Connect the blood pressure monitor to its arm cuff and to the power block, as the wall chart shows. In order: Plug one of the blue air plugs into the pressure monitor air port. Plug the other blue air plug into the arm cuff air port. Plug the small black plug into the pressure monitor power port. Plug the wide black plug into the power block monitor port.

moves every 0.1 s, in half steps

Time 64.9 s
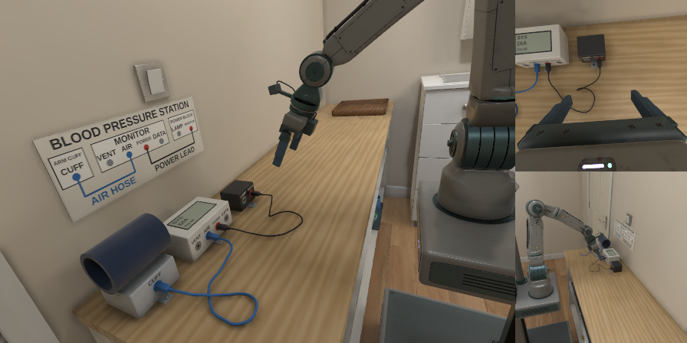C523 R511564419463591520547500588110e605470379

hold
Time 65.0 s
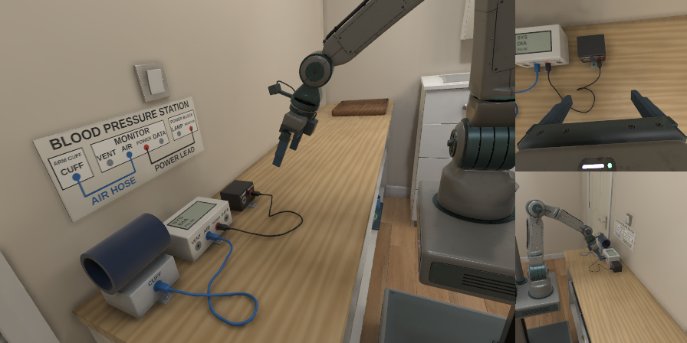C523 R511564419463591520547500588110e605470379

done
